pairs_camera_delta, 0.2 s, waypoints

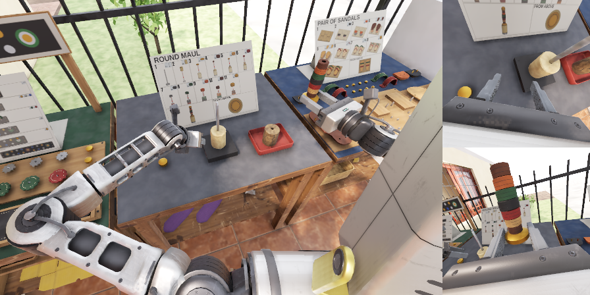R 266 -151 625, -53 -65 55, 85 -42 33, 45. L -99 -22 737, 18 4 98, 98 7 -18, 63. Base. Camera 666, -1 -63 -77

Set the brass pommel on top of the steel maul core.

R: position x=-55 y=-4 z=+5 rotation rx=+0.5 ry=-2.3 rz=-2.4 grip=-10 | L: position x=-49 y=+10 z=+2 rotation rx=-15.4 ry=-7.0 rz=-7.7 grip=-2 | base forward=+0 left=+0 turn_left=+0.0
